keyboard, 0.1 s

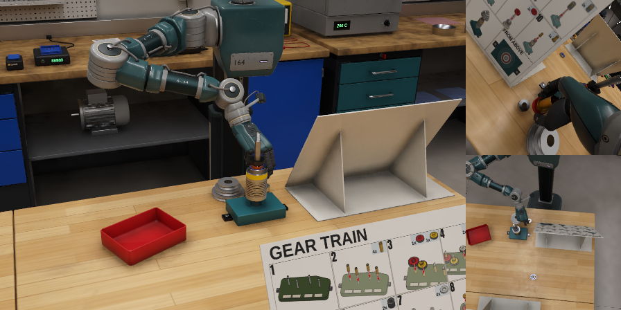R 76 658 1350, 0 100 -1, 67 -1 -75, 33, tips 16 23 124, 24 71 125, 6 70 125, -10 43 56, -22 42 51. Base. Camera 1583, 1 41 91, 100 -1 0

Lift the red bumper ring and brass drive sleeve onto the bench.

> d1 w1 x15
